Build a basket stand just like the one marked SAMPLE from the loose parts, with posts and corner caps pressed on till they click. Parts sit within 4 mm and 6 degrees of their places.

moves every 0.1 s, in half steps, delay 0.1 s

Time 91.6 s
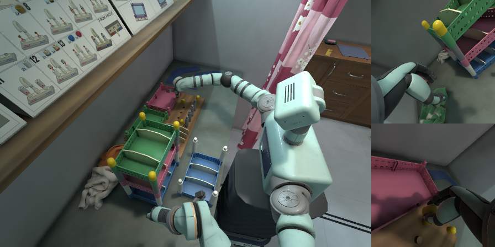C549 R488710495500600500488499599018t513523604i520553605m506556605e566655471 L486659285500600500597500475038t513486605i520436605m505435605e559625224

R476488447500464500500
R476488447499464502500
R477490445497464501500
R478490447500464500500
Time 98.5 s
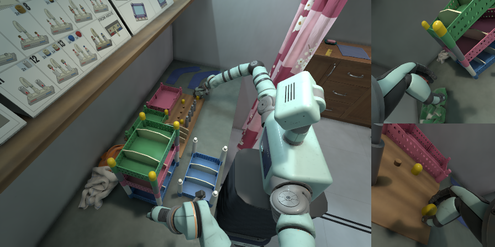C549 R528727513500600500413500550028t513518604i520560605m505558606e607642483 L487658285500600500597500475038t513486605i520436605m505435605e559625224

Rt500504500i500496500m500494500
Rt500504500i500496500m500494499
Rt500499500i500496500m500499499
Ri500496500
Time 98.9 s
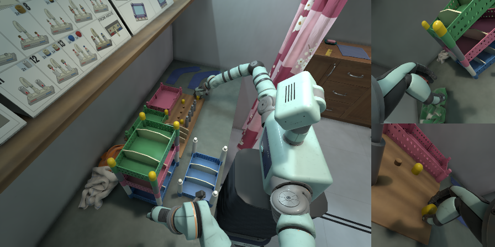C549 R528727513500600500413500550022t513520605i520555605m505554606e607642483 L487658285500600500597500475038t513486605i520436605m505435605e559625224

R501494498i500496500
R501480498i500495500
R500460496t500504500i500499500m500499500
R494434486500498500500t500509498i500499499m500497499
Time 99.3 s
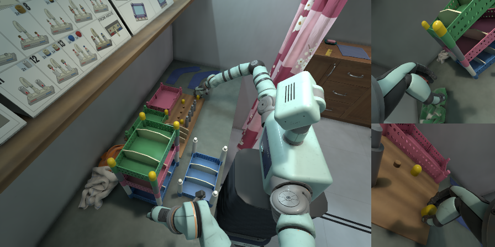C549 R528725513500600500413500550022t513518605i520552606m505554605e607641483 L487658285500600500597500475038t513486605i520436605m505435605e559625224

R486416472500494500500
R470420450500492500500i500498499
R457440432500490500500t501507499i499496499m500496499
R448464420500488500500t501508499i499495499
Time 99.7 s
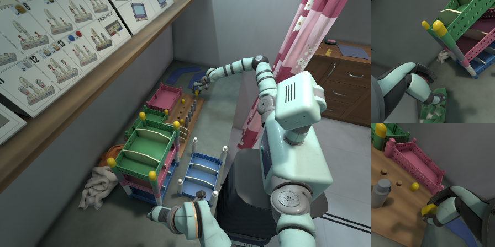C549 R523709505500600500411500546020t513521604i520553605m506554605e609633482 L487658285500600500597500475038t513486605i520436605m505435605e559625224

R443482412498486499500t501509498m500495498e464520503
R441492412498486499500t501511498i499495499m499495498e457532504
R442494410499484502500t501512497i499494498m499494497e455538503
R443496411499484502500
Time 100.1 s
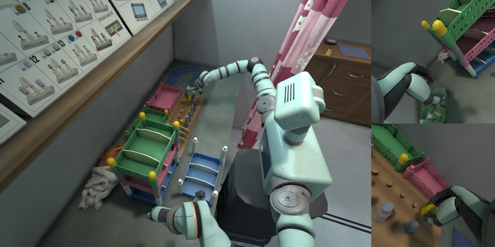C549 R510706486501600500407501536019t513521604i520553605m505553605e603637482 L486659285500600500597500475038t513486605i520436605m505435605e559626224

R443496411500486500500
R443496408500486500500m500495498
R442496410499486502500t501508498i499496499m500497499
R441496412499486502500
